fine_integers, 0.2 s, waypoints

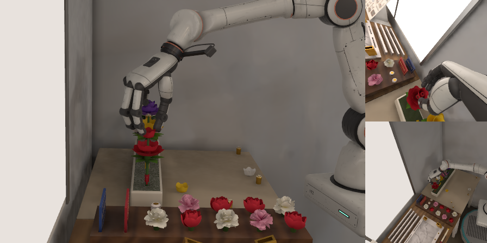R 702 -63 222, 0 0 -100, 95 32 0, 32, tips 21 40 177, 34 94 178, 9 93 178, -14 58 87, -31 57 78. Base. Camera 1030 1157 553, -32 -92 -24, -95 31 5
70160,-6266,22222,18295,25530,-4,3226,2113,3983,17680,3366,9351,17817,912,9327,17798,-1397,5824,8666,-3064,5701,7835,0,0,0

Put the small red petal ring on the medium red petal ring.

70160,-6266,21422,18239,25577,-32,1766,2109,4483,17588,3347,9205,17789,902,9021,17702,-1410,5798,8705,-2926,5626,7926,-53,-27,0
